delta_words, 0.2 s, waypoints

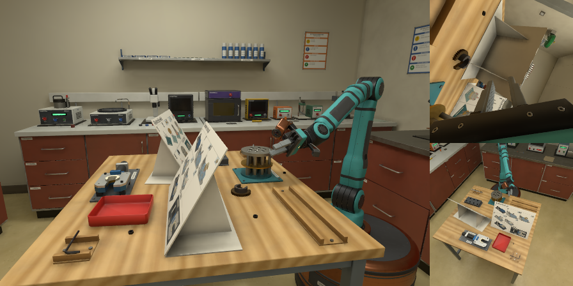R 223 249 934, -86 17 -48, 18 -78 -60, 28. Base. Camera 1262, 0 23 97, 100 0 0

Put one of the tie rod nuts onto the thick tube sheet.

R left 40 down 10 near 90 tipaway 30 ccw 26 B499500500
